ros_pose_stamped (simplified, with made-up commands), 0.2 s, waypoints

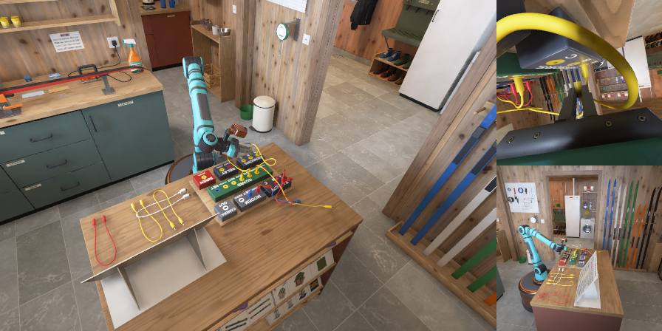R 404 220 107, 2 94 -34, -100 2 0, 12. Base. Camera 1442 -65 979, -71 20 -67, 23 97 4
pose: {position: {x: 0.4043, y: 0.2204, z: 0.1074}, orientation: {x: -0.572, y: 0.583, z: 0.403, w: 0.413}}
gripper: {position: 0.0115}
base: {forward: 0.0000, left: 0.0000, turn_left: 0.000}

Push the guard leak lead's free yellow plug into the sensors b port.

pose: {position: {x: 0.4044, y: 0.2211, z: 0.1028}, orientation: {x: -0.578, y: 0.592, z: 0.394, w: 0.400}}
gripper: {position: 0.0000}
base: {forward: 0.0001, left: 0.0001, turn_left: 0.000}
